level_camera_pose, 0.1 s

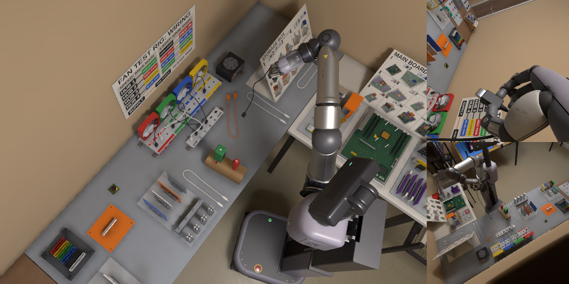R 249 1007 639, -38 90 20, -79 -21 -57, 3, tips 16 30 91, 15 53 92, 5 37 53, -8 36 47. Base. Camera 2443, 4 93 36, 100 -5 0
R562752410462590520421479443003t500500500i500500500m500500500r500500500 B500500500

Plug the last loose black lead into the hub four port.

R573761411490595530411504455000t504528474i509468470
